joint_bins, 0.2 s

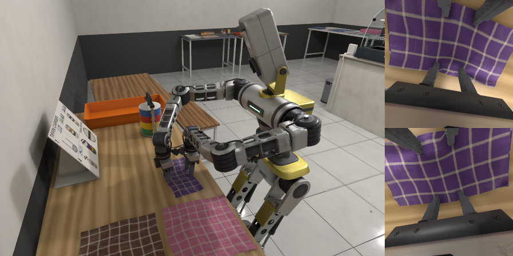R joints 86 22 -109 79 -85 72 54, 478 -101 14, -8 -1 -100, -3 100 0, 44. L joints 76 -5 -100 84 72 -81 94, 368 -106 14, 9 0 -100, 3 -100 0, 46. Torso joints 394. Base. Camera 673 785 760, -30 -83 -48, -94 34 0

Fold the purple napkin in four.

128 128 128 128 128 128 128 84 128 128 128 128 128 128 128 84 128 128 128 128
